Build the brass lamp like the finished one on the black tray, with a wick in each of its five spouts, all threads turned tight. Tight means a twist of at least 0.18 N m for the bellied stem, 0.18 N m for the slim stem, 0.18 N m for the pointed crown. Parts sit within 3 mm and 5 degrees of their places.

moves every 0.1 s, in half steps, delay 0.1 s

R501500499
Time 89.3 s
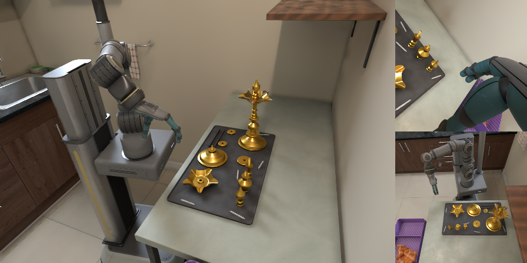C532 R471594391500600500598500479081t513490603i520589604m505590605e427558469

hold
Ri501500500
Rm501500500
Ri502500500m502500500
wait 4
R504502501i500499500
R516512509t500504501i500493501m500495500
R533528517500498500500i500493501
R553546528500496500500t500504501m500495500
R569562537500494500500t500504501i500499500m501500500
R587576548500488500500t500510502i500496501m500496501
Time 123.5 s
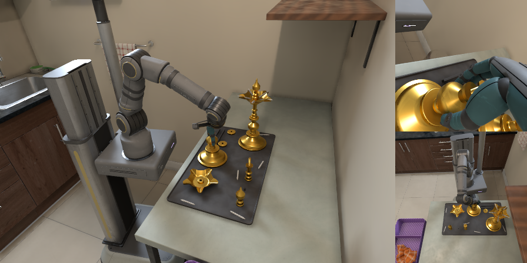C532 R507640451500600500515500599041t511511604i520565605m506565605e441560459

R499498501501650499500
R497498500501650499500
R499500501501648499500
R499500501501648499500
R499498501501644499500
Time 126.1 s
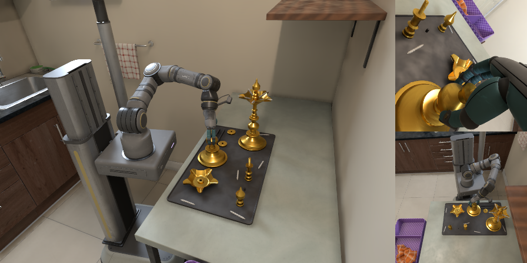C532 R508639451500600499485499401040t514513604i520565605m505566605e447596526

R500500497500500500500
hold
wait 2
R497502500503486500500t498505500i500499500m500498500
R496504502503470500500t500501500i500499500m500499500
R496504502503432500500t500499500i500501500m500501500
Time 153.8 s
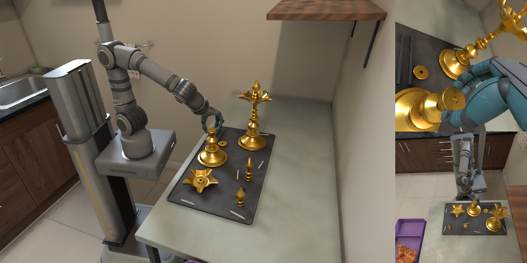C532 R508628451499600501589501546033t512515604i520560605m505560605e422558473

R501512499
hold
hold
hold
Rt502510499i499495499m500495499
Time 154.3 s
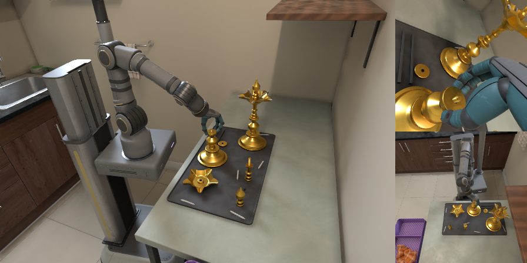C532 R508630451499600501589501546033t512515604i520560605m505560605e422558473

Rt500502500i500499500m500499500
Rt500499500i500501500m500501500
Rt500499500i500502500m500502500
Rt500499500i500502500m500502500
Rt500498500i500503500m500503500
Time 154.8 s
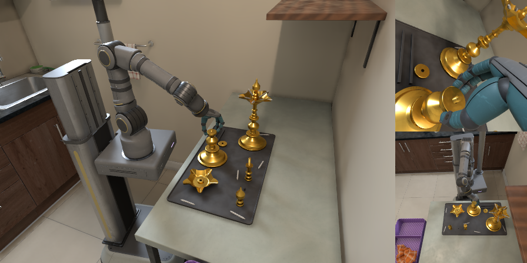C532 R508630451499600501589501546038t512512604i520562605m505563606e422558473

Rt500495500i500506500m500506500
Rt500497500
Rt500499500
Rt500501500
hold
Rt500501500
R501492499
R503476494500498500500
R509460481500496500500
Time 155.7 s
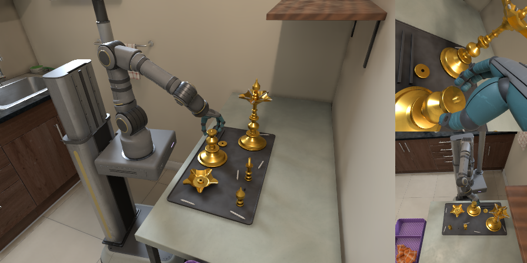C532 R508629451499600501589501546045t512510604i520568605m506568606e422558473

R524452454500492500500
R543460425500488500500
R567480399501482499500
R587508387500474497500
R601538389499468499500
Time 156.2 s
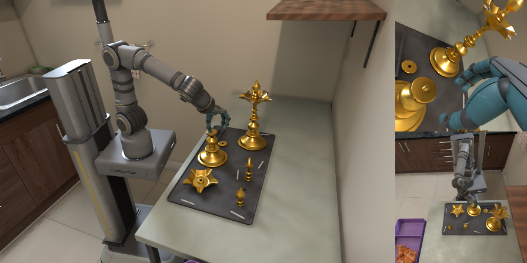C532 R515622439499600501585500553045t512510604i520568605m506568606e436559463

R606558402499466499500
R601568419499468499500
R584568439498472496500
R561564458498480496500
R539552476500488497500
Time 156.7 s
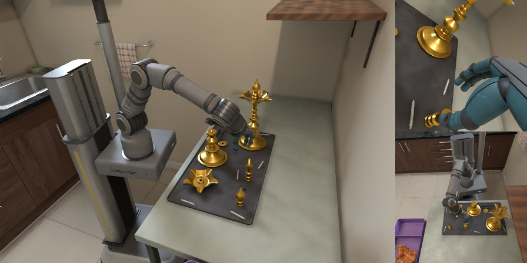C532 R536634421499600501570500571045t512510604i520568605m506568606e459573444

R518532489499494499500
hold
hold
hold
hold
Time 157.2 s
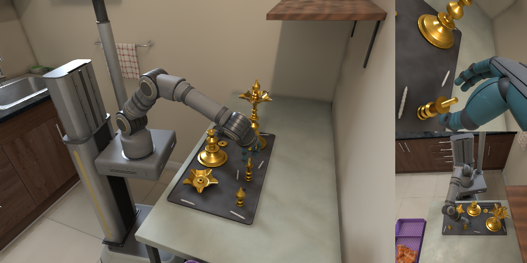C532 R539639419500600500567500574045t512510604i520568605m506568606e462576442

hold
R501516499t500501500m500499500
R501532499t501509499i499496499m500496499
R501542499t500502500i500498500m500497500
R501538499t500508499i500496499m500496499
R500526500t500499500i500500501m500499500
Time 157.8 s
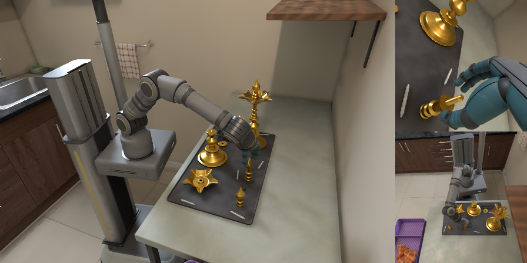C532 R539644418500600500567500574038t513515604i520565605m505565605e463577441

hold
Ri500501500
hold
Rm500501500
hold
Rt500504500i500496500m500495500
Rm500495500
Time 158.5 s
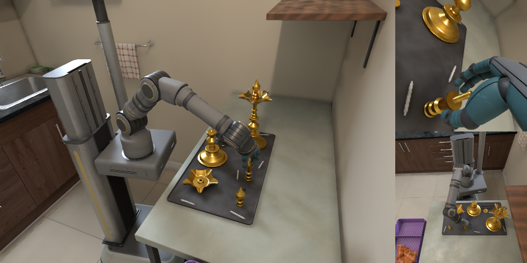C532 R539646418500600500567500574039t513514604i520565605m506565605e463577441

Rt500504500i500496500
Rt500504500i500496500m500495500
Ri500496500
Rt500503500i500496500m500495500
Rt500503500i500496500m500495500
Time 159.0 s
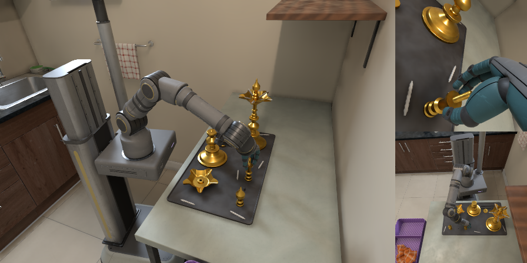C532 R539646418500600500567500574026t513519604i520559605m505557605e463577441

Rt500503500i500496500m500495500
Rt500499500i500496500m500495500
Ri500496500m500501500
Ri500496500
Ri500498500
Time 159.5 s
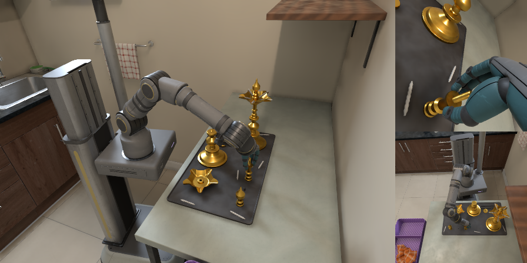C532 R539646419500600500567500574022t513519604i520554605m506553606e463577441

Rt500505499m500496499
Rt500509499i499499499m500494499
R500492500t500507499m500495499
R500478500i499498499
R493456504500494500500t500507498i500497499
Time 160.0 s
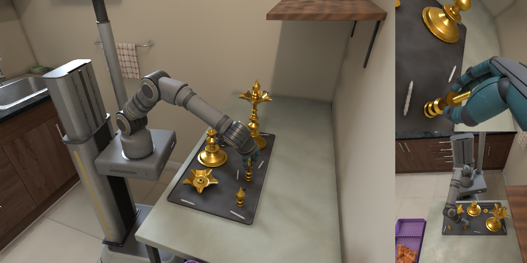C532 R539646418500600500567500574021t513520604i520553605m506553605e463577441

R479434511500484500500t500508498i500496499m499495498
R461412524500472500500
R439396539500458500500t501509498i499496499
R424384555501446501500t501510498i499495499m500494498
R416378567501436501500t501512498
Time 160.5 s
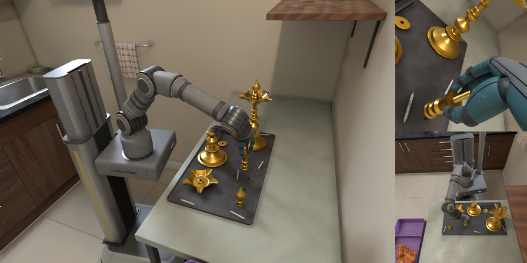C532 R532630423501600500554500584020t513521604i520553605m505553605e457571445

R418376579501428501500
R421380590501420501500i499494498m500493497
R425398597501416501500
R428430597501418501500
R436470586501428501500
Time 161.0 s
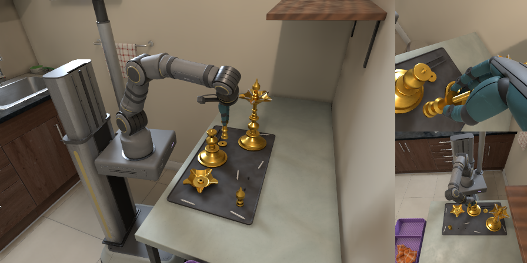C532 R517608438501600500509500600019t513521605i520553605m505552605e451565452

R450506565501442501500
R467524541501460501500
R482520519
hold
R499502501
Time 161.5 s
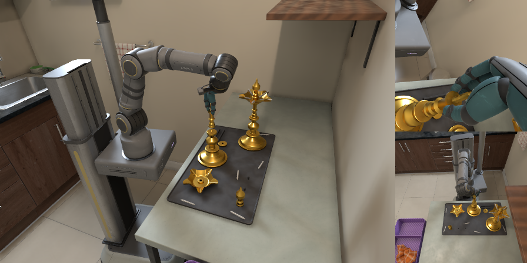C532 R507607451500600501470499595019t513521605i520552605m505552605e446562457

hold
hold
Rt500512497i499495499
hold
R500502500497500500500
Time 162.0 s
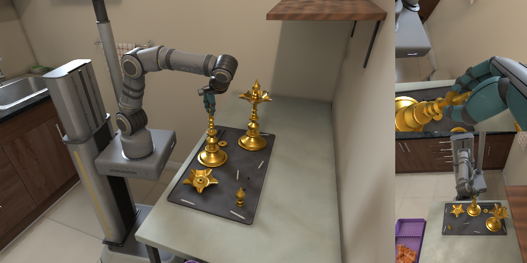C532 R507607451500600501470499595019t513521605i520553605m505552605e446562457

R501508501
R503512503
R501512501
R501510501
R500510500
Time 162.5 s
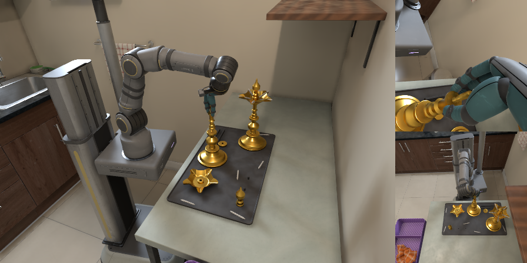C532 R507609452500600500469500595019t513521605i520553605m505552605e446562458

R500508500
R501510499
R501498499
hold
hold
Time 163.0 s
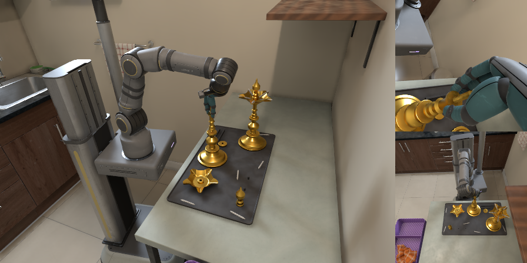C532 R507610452500600499470501595019t513521605i520552605m505552605e446562458

hold
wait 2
R499494499
R499488499
hold
R501492499
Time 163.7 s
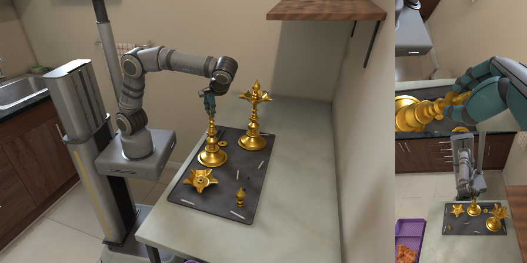C532 R507609452500600500470500595019t513521605i520552605m505552605e446562458

Rt499512497
hold
R500498500
hold
R500500500
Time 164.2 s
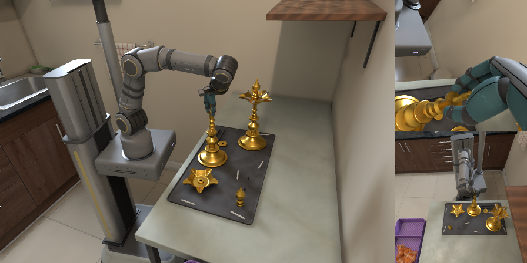C532 R507609452500600500470500595019t512521604i520552605m505552605e446562458

R500504500499500501500
R500506500500500503500
R500508500
R500508500
R499510499
R499510499
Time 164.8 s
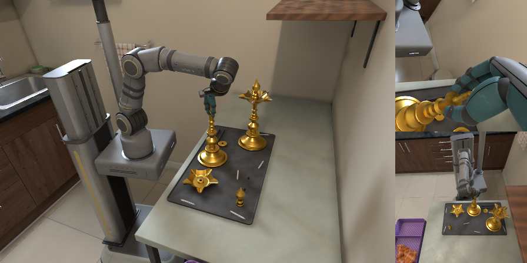C532 R507610452499600500470500595019t512521604i520552605m505552605e447562458

R501498499
hold
hold
hold
hold
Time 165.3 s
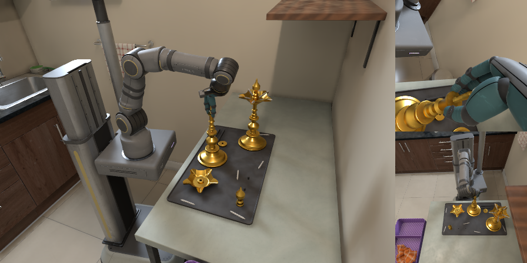C532 R507610452499600500470500595019t512521604i520552605m505552605e447562458

hold
R499494499
R499488499
hold
Rt501512497
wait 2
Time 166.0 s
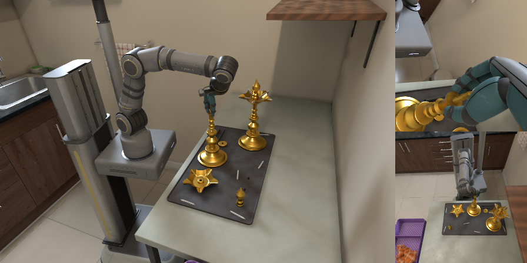C532 R507609452499600499470500595019t512521604i520552605m505552605e447562458

hold
R501502499499502501500
R501506499
R501508499
R500508500
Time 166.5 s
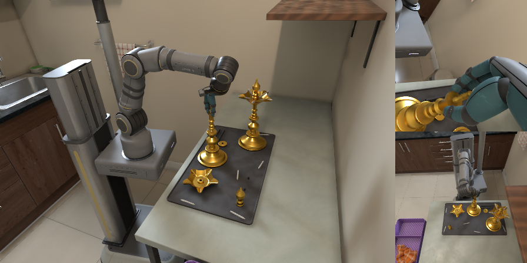C532 R507610452498600499470500596019t512521604i520552605m505552605e447562458

R500508500
R500508500
R501510499
hold
hold
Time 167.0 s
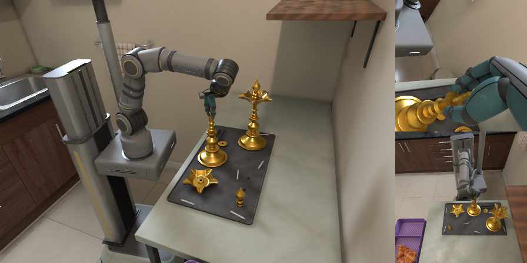C532 R507612452498600499470501596019t512521604i520552605m505552605e447562458

R500498500
hold
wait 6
Re506500511
hold
Re511500521
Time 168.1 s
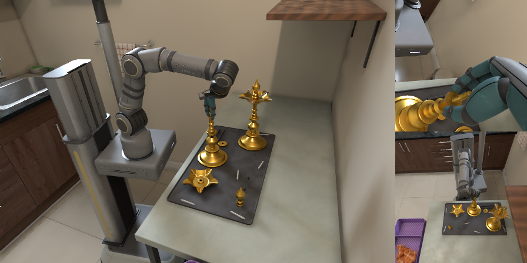C532 R507612452498600499470500596019t513520605i520552605m505552605e447562459

Re512500522
hold
R501498501500504500500e509500520
R500498500501522499500e493496516
R500498500503546497500
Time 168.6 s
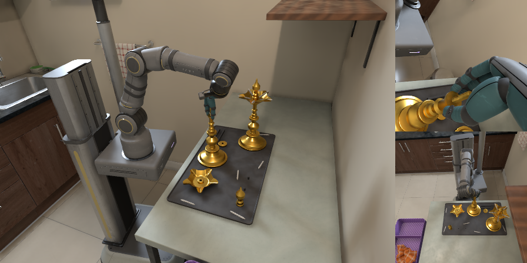C532 R507612452498600499473500596019t513520605i520552605m505551605e449562463

R501498499501582496500
R501498499500612497500
R501498499500632500500
R501498499500640500500
R501498499500640500500
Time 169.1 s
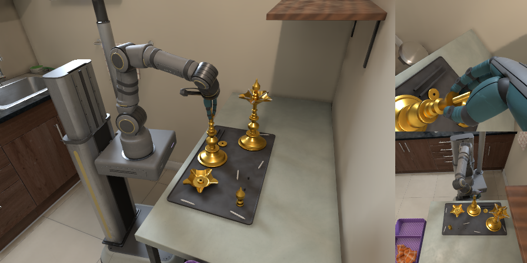C532 R507612452499600500548501588019t512520604i520552605m505552605e431558466

R501498499500640500500
R501498499500640500500t503513497
R500498497499640499500
R499498499499640499500
R499498499499640499500
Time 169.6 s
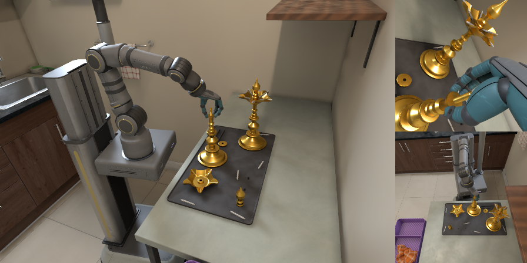C532 R508612451499600501600501506019t512521604i520553605m505553605e409560475

R500498500499640499500
R500498500497640500500
R500498500497640500500e555510584
R500498500499642501500e579508571
R500500500499642501500
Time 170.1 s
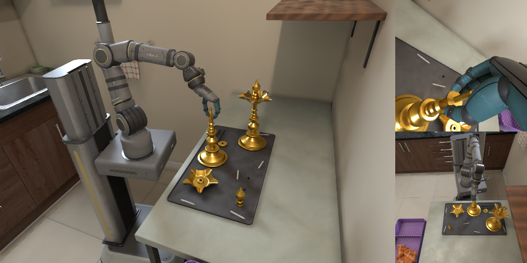C532 R507612451500600501566501425019t512522604i520553606m505554606e411562489

R499500501499642501500e607498518
R499498501499638501500t503510498i499493498m500491497e615498498
R499498501499636501500e623510500
R499498501501636501500
R500498503501634501500
